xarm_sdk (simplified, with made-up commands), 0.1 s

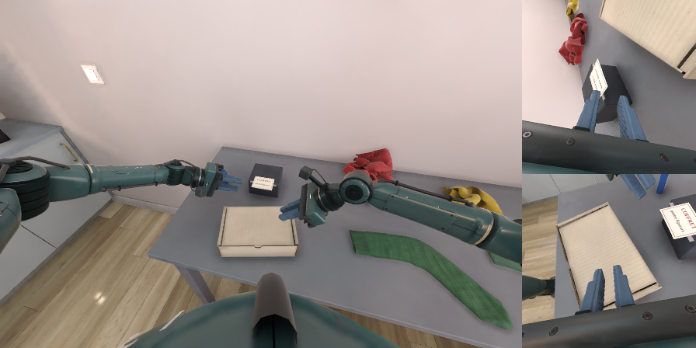R 440 -48 125, 14 69 -71, 98 -19 2, 14. L 573 112 100, 26 -85 -46, -13 45 -89, 26. Base. Head 3 42. Camera 113 4 571, 74 4 -67, 5 -100 0
right.set_servo_cartesian([440.1, -48.0, 124.9, 178.7, -44.9, 80.2])
right.set_gripper_position(110)
left.set_servo_cartesian([573.2, 112.3, 100.1, -117.7, 0.1, -163.1])
left.set_gripper_position(203)
base.move(0.0, 0.0, 0.0)
head.move(2.8, 42.0)

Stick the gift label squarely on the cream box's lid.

right.set_servo_cartesian([440.1, -47.9, 124.7, 178.7, -44.9, 80.2])
left.set_servo_cartesian([574.2, 110.4, 98.9, -116.6, 0.4, -163.1])
base.move(-0.1, 0.1, 0.0)
